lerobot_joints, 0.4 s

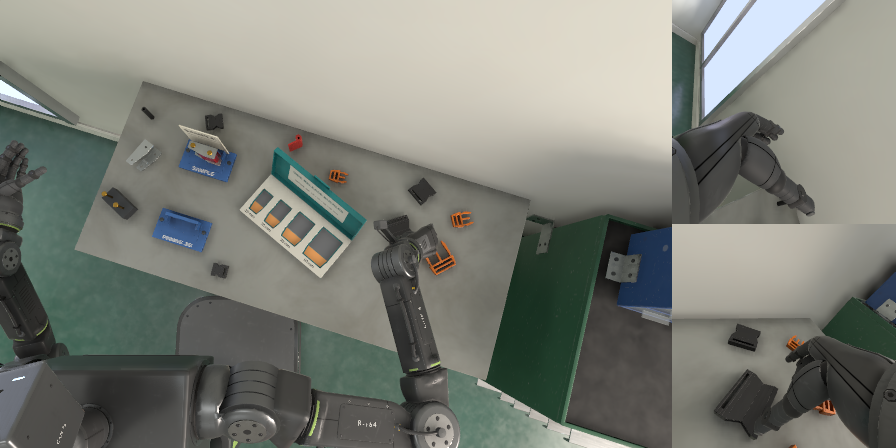R joints -48 65 36 120 31 -71 96, 375 -525 896, 23 9 -97, 35 -94 0, 56, tips 13 -7 104, 12 86 105, 5 36 62, -8 34 55, -18 33 50. L joints -5 14 14 139 21 -55 103, 495 262 1063, 79 -62 -2, -59 -76 28, 81, tips 13 10 103, 18 -89 104, 3 -89 105, -11 -90 102, -24 -88 86. Torso joints 733. Base. Camera 239 -324 1911, 15 -2 -99, 0 -100 2
{"right_j1.pos": -48.5, "right_j2.pos": 65.4, "right_j3.pos": 35.7, "right_j4.pos": 119.7, "right_j5.pos": 31.0, "right_j6.pos": -70.8, "right_j7.pos": 96.4, "right_grip.pos": 69, "right_thumb_x.pos": 12.8, "right_thumb_y.pos": -7.2, "right_thumb_z.pos": 104.2, "right_index_x.pos": 12.5, "right_index_y.pos": 85.7, "right_index_z.pos": 104.9, "right_middle_x.pos": 5.0, "right_middle_y.pos": 36.2, "right_middle_z.pos": 62.5, "right_ring_x.pos": -8.4, "right_ring_y.pos": 34.0, "right_ring_z.pos": 54.9, "right_little_x.pos": -18.1, "right_little_y.pos": 32.7, "right_little_z.pos": 50.0, "left_j1.pos": -5.5, "left_j2.pos": 14.4, "left_j3.pos": 14.3, "left_j4.pos": 138.7, "left_j5.pos": 21.5, "left_j6.pos": -55.3, "left_j7.pos": 102.7, "left_grip.pos": 100, "left_thumb_x.pos": 12.6, "left_thumb_y.pos": 10.3, "left_thumb_z.pos": 103.3, "left_index_x.pos": 17.8, "left_index_y.pos": -89.0, "left_index_z.pos": 104.3, "left_middle_x.pos": 3.3, "left_middle_y.pos": -89.5, "left_middle_z.pos": 105.3, "left_ring_x.pos": -10.6, "left_ring_y.pos": -90.1, "left_ring_z.pos": 102.1, "left_little_x.pos": -23.7, "left_little_y.pos": -87.9, "left_little_z.pos": 85.8, "t1.pos": 733.3, "forward.pos": 0.0, "left.pos": 0.0, "turn_left.pos": 0.0}

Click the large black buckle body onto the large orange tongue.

{"right_j1.pos": -41.0, "right_j2.pos": 63.6, "right_j3.pos": 23.3, "right_j4.pos": 120.4, "right_j5.pos": 21.0, "right_j6.pos": -63.5, "right_j7.pos": 110.7, "right_grip.pos": 69, "right_thumb_x.pos": 11.9, "right_thumb_y.pos": -7.8, "right_thumb_z.pos": 104.5, "right_index_x.pos": 12.5, "right_index_y.pos": 85.7, "right_index_z.pos": 105.2, "right_middle_x.pos": 5.0, "right_middle_y.pos": 36.3, "right_middle_z.pos": 62.2, "right_ring_x.pos": -8.5, "right_ring_y.pos": 34.1, "right_ring_z.pos": 54.9, "right_little_x.pos": -17.9, "right_little_y.pos": 32.7, "right_little_z.pos": 50.0, "left_j1.pos": -5.5, "left_j2.pos": 14.4, "left_j3.pos": 14.3, "left_j4.pos": 138.6, "left_j5.pos": 21.5, "left_j6.pos": -55.1, "left_j7.pos": 102.7, "left_grip.pos": 100, "left_thumb_x.pos": 12.6, "left_thumb_y.pos": 10.3, "left_thumb_z.pos": 103.3, "left_index_x.pos": 17.8, "left_index_y.pos": -89.0, "left_index_z.pos": 104.3, "left_middle_x.pos": 3.3, "left_middle_y.pos": -89.5, "left_middle_z.pos": 105.3, "left_ring_x.pos": -10.6, "left_ring_y.pos": -90.1, "left_ring_z.pos": 102.1, "left_little_x.pos": -23.7, "left_little_y.pos": -87.9, "left_little_z.pos": 85.8, "t1.pos": 733.7, "forward.pos": 0.0, "left.pos": 0.0, "turn_left.pos": 0.0}
